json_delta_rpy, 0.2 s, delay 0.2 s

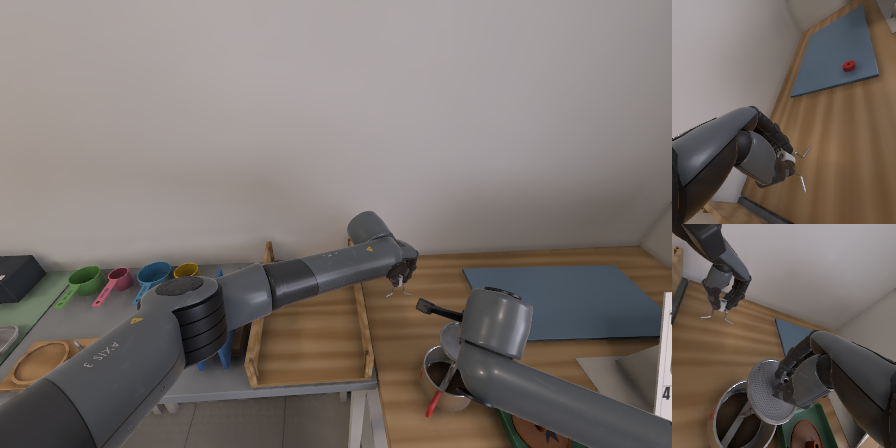R 513 -202 135, 5 -1 -100, 88 -46 5, 8, tips 17 33 124, 24 56 124, 6 58 126, -14 42 57. L 696 -93 87, 3 -2 -100, -74 68 -3, 8, tips 17 -33 123, 24 -57 124, 6 -58 124, -14 -43 57. Base. Camera 137 9 649, 81 8 -59, 10 -99 0

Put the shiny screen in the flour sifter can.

{"right": {"position": {"x": -3.1, "y": 2.2, "z": 0.4}, "rotation": {"roll": 0.1, "pitch": -0.2, "yaw": -0.3}, "grip": 0.00}, "left": {"grip": 0.00}}
